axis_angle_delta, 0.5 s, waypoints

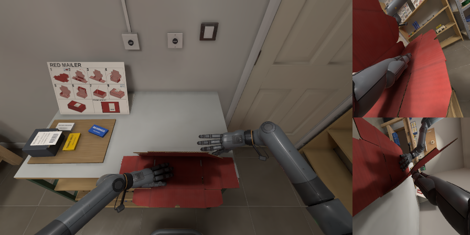R 509 -192 882, 52 37 -77, -30 92 24, 28, tips 59 103 73, 33 142 96, 6 152 102, -22 144 97. L 362 103 760, 14 -27 -95, -39 87 -31, 28, tips 58 -103 74, 33 -143 97, 6 -154 101, -22 -144 98. Base. Head 0 50. Camera 125 -1 1517, 65 0 -76, 0 -100 0

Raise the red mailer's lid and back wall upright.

right position: -5.2 0.1 -2.9; rotation: 0.08 -0.89 0.45 3.1; gripper: 2.9; thumb: 0.2 -0.1 0.0; index: 0.0 0.0 0.0; middle: 0.0 -0.1 0.0; ring: 0.0 0.0 0.0
left position: -0.4 0.6 -1.4; rotation: 0.78 0.63 0.00 4.3; gripper: 1.4; thumb: 0.0 -0.1 0.0; index: -0.1 0.5 0.6; middle: 0.0 1.2 1.1; ring: 0.1 0.7 0.7
base: 0.0 0.0 0.0
head: -0.1 -0.1
